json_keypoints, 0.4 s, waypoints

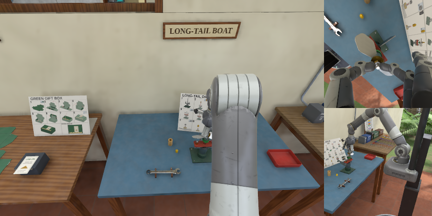R 649 -142 229, 6 -5 -100, 80 -60 8, 9, tips 0 -18 158, 30 100 174, 0 14 160, -30 98 175. Base. Camera 25 154 928, 78 -2 -63, -3 -100 0
{"arm": {"points": [641.5, -136.3, 348.9, 636.9, -133.1, 228.1, 660.3, -150.8, 230.4], "thumb": [0.0, -18.4, 157.8], "index": [30.3, 100.0, 174.4], "middle": [0.0, 14.4, 160.3], "ring": [-30.3, 98.0, 175.3]}, "base": [0.0, 0.0, 0.000]}

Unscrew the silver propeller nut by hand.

{"arm": {"points": [641.5, -142.2, 348.0, 640.4, -142.3, 227.5, 659.9, -138.4, 229.0], "thumb": [0.0, -14.2, 155.7], "index": [30.3, 96.6, 175.4], "middle": [0.0, 6.3, 156.1], "ring": [-30.3, 95.6, 175.4]}, "base": [-0.1, 0.0, 0.000]}
